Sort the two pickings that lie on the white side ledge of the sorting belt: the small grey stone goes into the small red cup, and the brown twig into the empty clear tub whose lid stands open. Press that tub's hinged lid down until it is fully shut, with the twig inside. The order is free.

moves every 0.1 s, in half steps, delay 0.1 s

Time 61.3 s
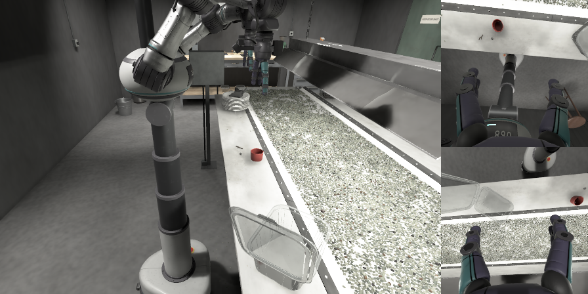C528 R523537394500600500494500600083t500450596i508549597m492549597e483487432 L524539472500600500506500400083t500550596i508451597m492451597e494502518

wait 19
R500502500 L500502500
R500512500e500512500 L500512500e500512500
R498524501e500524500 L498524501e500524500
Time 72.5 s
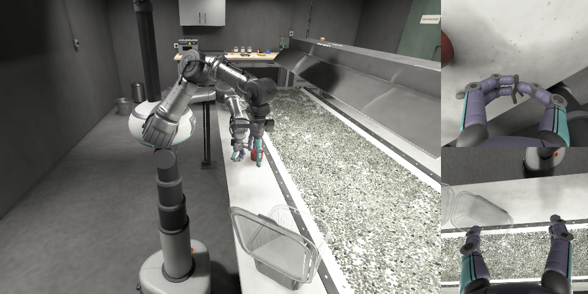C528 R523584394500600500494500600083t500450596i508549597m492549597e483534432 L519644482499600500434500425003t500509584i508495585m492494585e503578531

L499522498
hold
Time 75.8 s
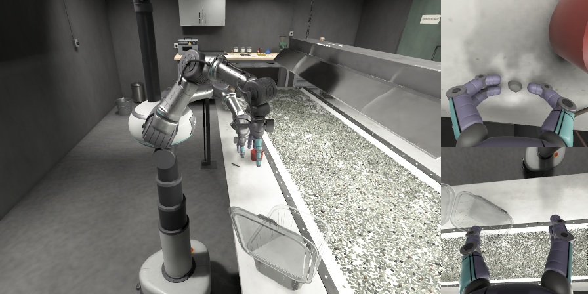C528 R523584394500600500494500600083t500450596i508549597m492549597e483534432 L525649507500600500515500401029t500520584i508480584m492480584e498579548

Lt500498501i500501501m500501501
Lt500495501i500505501m500505501
Lt500495500
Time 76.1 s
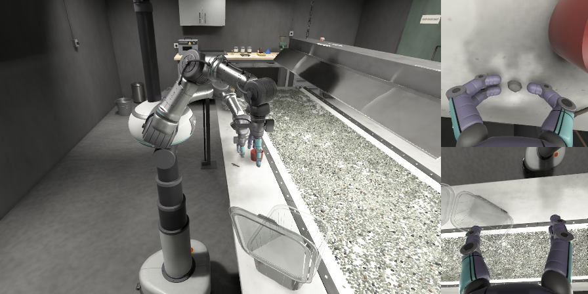C528 R523584394500600500494500600083t500450596i508549597m492549597e483534432 L525649507500600500515500401028t500519584i508480584m492480584e498579548

Li500505500m500505500
Li500505500m500505500
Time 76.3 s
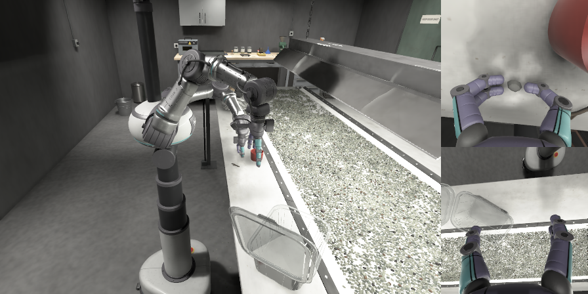C528 R523584394500600500494500600083t500450596i508549597m492549597e483534432 L525649507500600500515500401021t500516584i508484584m492484584e498579548

L500502500i500505500m500505500
Lt500498501
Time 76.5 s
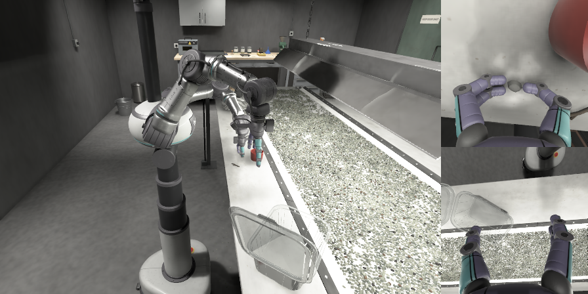C528 R523584394500600500494500600083t500450596i508549597m492549597e483534432 L525649507500600500515500401018t500515583i508486584m492485584e498579548

Lt500497501i500504501m500504501
Li500504501m500504501
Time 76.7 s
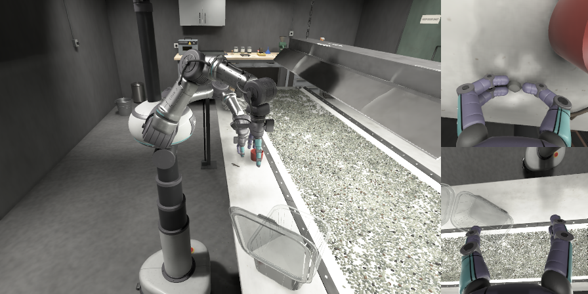C528 R523584394500600500494500600083t500450596i508549597m492549597e483534432 L525649507500600500515500401014t500514583i508489584m492489584e498579548

Lt500497501i500504501m500504501
Lt500501500i500505500m500505500
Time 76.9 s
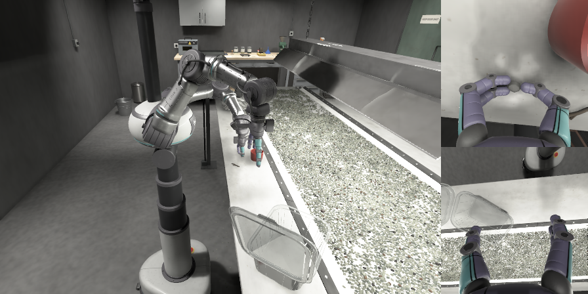C528 R523584394500600500494500600083t500450596i508549597m492549597e483534432 L525649507500600500515500401011t500513584i508491585m492490585e498579548

Lt500499499i500501499m500501499
Lt500496497i500502498m500502498
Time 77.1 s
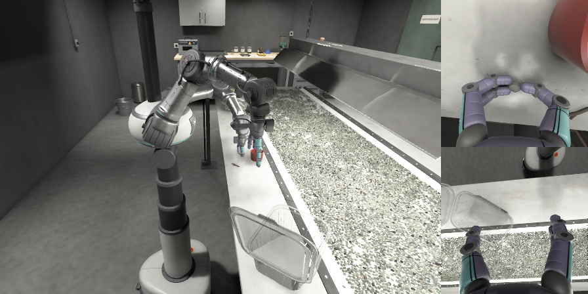C528 R523584394500600500494500600083t500450596i508549597m492549597e483534432 L525649507500600500515500401010t500513584i508492585m492492585e498579548

Lt500493497i500503498m500503498
Lt500493497m500504498
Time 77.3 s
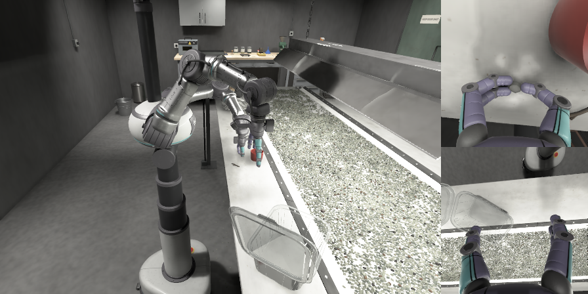C528 R523584394500600500494500600083t500450596i508549597m492549597e483534432 L525649507500600500515500401009t500512583i508492584m492492584e498579548

L498492501i500504499m500505499
L500480500m500506498
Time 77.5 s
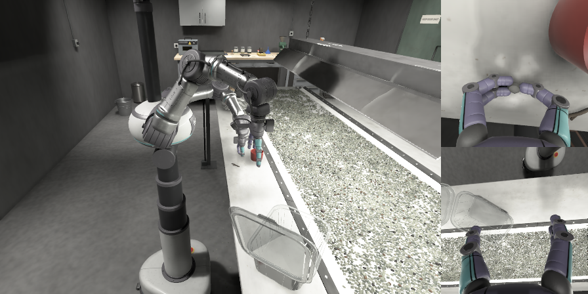C528 R523584394500600500494500600083t500450596i508549597m492549597e483534432 L525649507500600500515500401007t500511583i508493584m492491584e498579548

L502462499t500495498
L507446495t500496499i500502500m500505498
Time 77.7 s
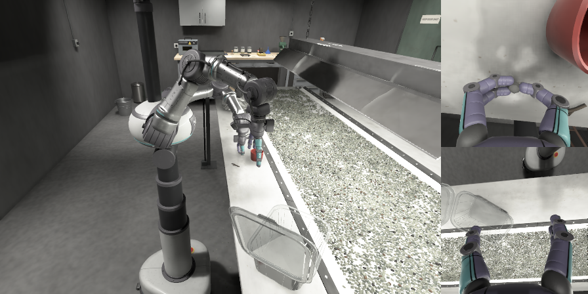C528 R523584394500600500494500600083t500450596i508549597m492549597e483534432 L525646507500600500515500401007t500511583i508494584m492492584e498578548

L521434489
L540432481t500496498
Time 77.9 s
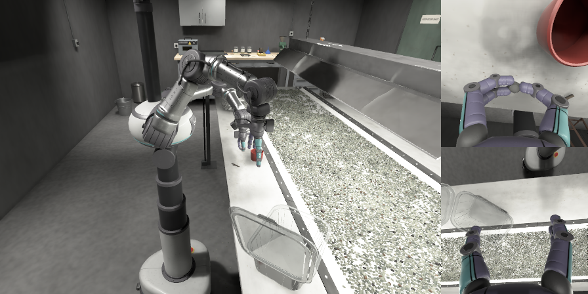C528 R523584394500600500494500600083t500450596i508549597m492549597e483534432 L526640507500600500515500401007t500511584i508494584m492492585e497575548

L557450471i500502499
L568470465
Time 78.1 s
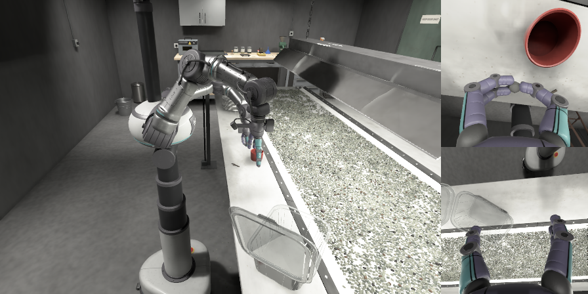C528 R523584394500600500494500600083t500450596i508549597m492549597e483534432 L531633504500600500515500401007t500511584i508494585m492492585e497572546

L558490467
L540500476
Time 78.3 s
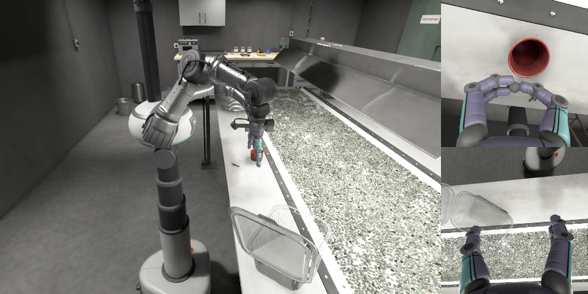C528 R523584394500600500494500600083t500450596i508549597m492549597e483534432 L538631500500600500515500401007t500511584i508494584m492492585e500572540

L521502489500500500500
hold
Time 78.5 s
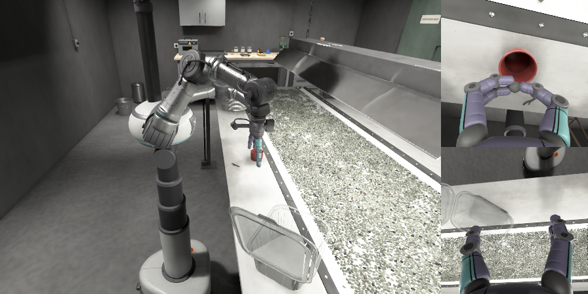C528 R523584394500600500494500600083t500450596i508549597m492549597e483534432 L542631498500600500515500401007t500511584i508494584m492492585e502574535

hold
hold
L500516500
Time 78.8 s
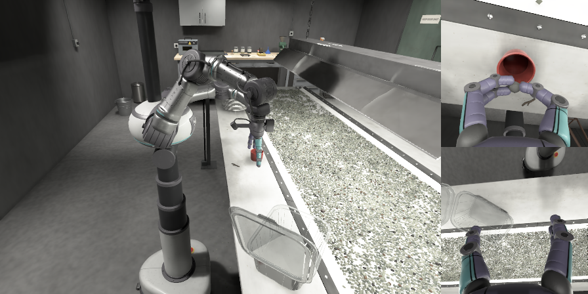C528 R523584394500600500494500600083t500450596i508549597m492549597e483534432 L542631498500600500515500401007t500511584i508494584m492492585e502574534

L500532500
L500532500
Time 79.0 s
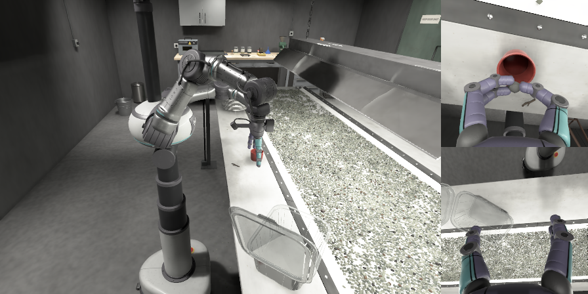C528 R523584394500600500494500600083t500450596i508549597m492549597e483534432 L542632498500600500515500401007t500511584i508494584m492492585e502575534

L499522498
L499512498
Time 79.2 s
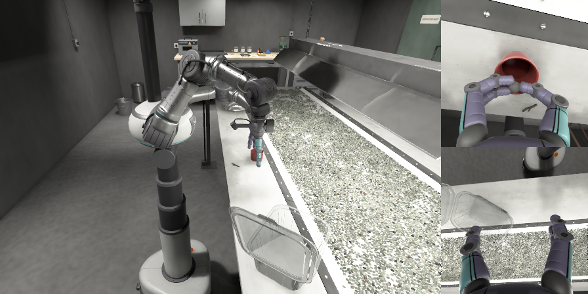C528 R523584394500600500494500600083t500450596i508549597m492549597e483534432 L542636498500600500515500401007t500511584i508494584m492492585e503577534

hold
hold
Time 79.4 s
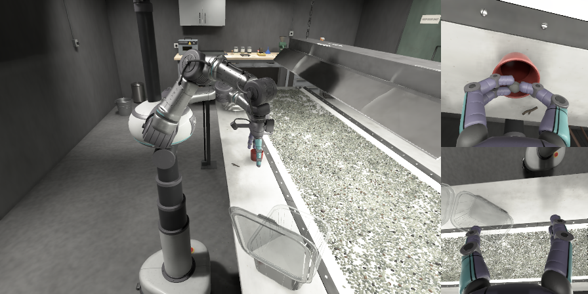C528 R523584394500600500494500600083t500450596i508549597m492549597e483534432 L542638498500600500515500401007t500511584i508494584m492492585e503578533

hold
R497510519500504500500t500503500i500497500m500497500 L500498500t500498499i500501500m500503499
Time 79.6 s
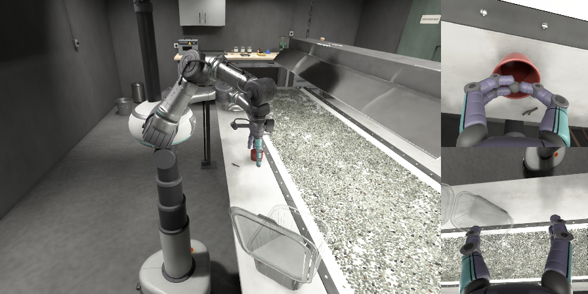C528 R523584394500600500494500600083t500450596i508549597m492549597e483534432 L542638498500600500515500401007t500511584i508494584m492492585e503578533

R496524541500510500500t500507500i500493500m500493500 L500496500t500499500i500501500m500501500
R495534561500516500500t500510497i500490497m500490497 Lt500501500i500499500m500499500
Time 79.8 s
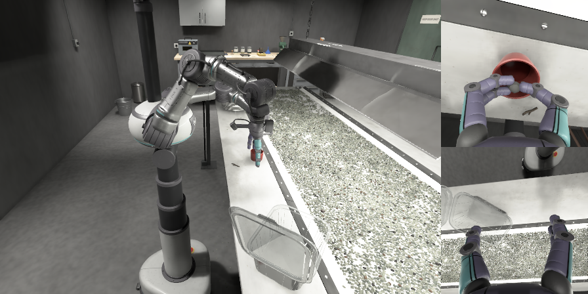C528 R523586397500600500496500600083t500452596i508547597m492547597e483534433 L542638498500600500515500401007t500511584i508494585m492491585e503578533

R495542574500518500500t500511494i500490494m500490494 L500496500
R495546580500520500500t500509492i500490491m500490491e483500546 L500492500t500501500i500498500m500499500
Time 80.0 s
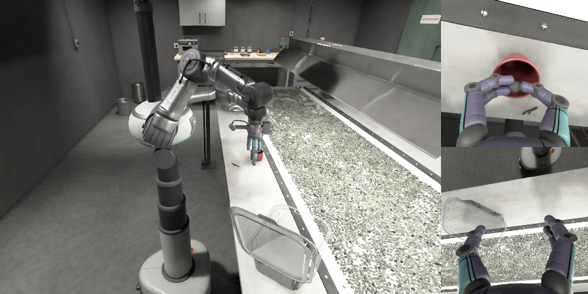C528 R523590404500600500502500600070t500459595i508540596m492540596e482534438 L542637498500600500515500401008t500512584i508494585m492491585e503578533

R495548580500520500500t500508491i500490490m500490490e478494531 L498482501t500502500i500498500m500498500
R493546581500522500500t500509493i500490493m500490493e479494522 L491464510t500505500i500493500m500495500
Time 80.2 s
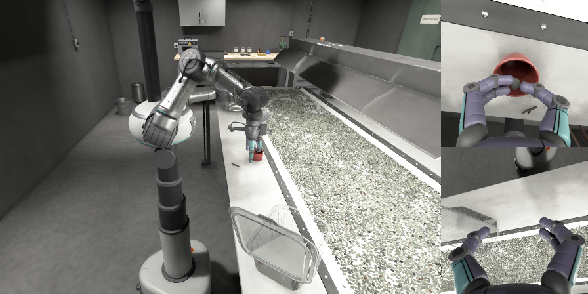C528 R522595413500600500510500600057t500465590i508533591m492533591e481535444 L543636498500600500515500401009t500512584i508493585m492490585e503577533

R493546581500522500500t500510495i500490496m500490496e482496519 L484450524t500508501i500490500m500492500
R494548583500520500500t500509497i500490498m500490498e487500516 L470448547t500510500i500487500m500490500
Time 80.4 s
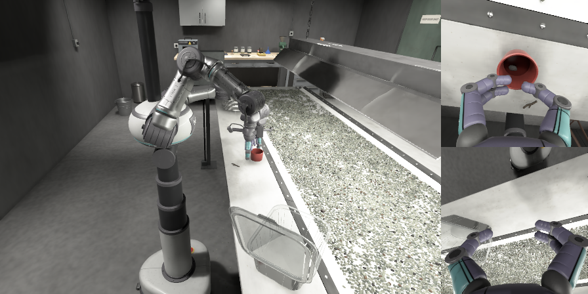C528 R522600421500600500518500598045t500470586i508527586m492527586e478534446 L541632499500600500515500401015t500515584i508490585m492488585e502575535

R496548582500520500500t500508499i500495499m500495499e495502513 L457456568t500511500i500487500m500488500
R496546582502520499500t500508500i500495500m500495500e498504512 L449464580t500511499i500488500m500488500
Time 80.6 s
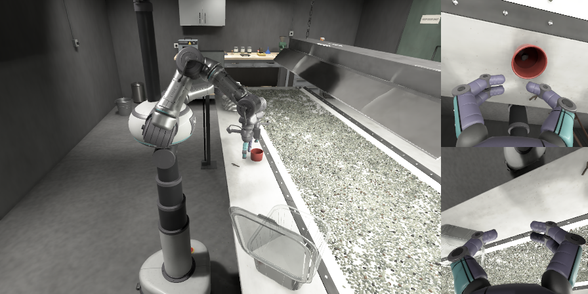C528 R521605430500600500525501597034t500476584i508521585m492521585e477534448 L538626505500600500515500401027t500521585i508482585m492482585e500571540

R493546581502520499500t500503500i500499500m500499500e504508514 L448466583t500512503i500488503m500488503
R493548581500520500500t500509496i500493497m500493497e511512515 L449468580t500508503i500490503m500491503
